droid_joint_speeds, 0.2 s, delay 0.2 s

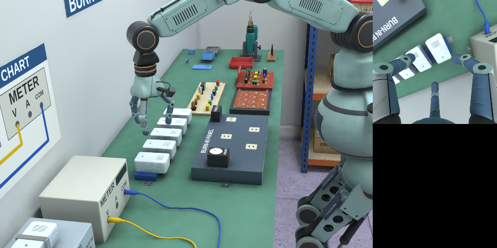R joints -32 51 57 -4 66 1, 544 348 159, 0 0 -100, 84 54 0, 82, tips 0 -53 147, 41 24 147, -41 24 146. Torso joints 281. Base. Camera 137 1471 706, 23 -88 -42, -97 -24 -5

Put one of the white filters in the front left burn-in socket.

[0.01, 0.12, 0.02, 0.00, -0.14, 0.00, 0.36, 0.000, 0.000, 0.000, 0.000, 0.000, 0.000, 0.000, 0.000, 0.000, 0.000, 0.000, 0.000, 0.00]
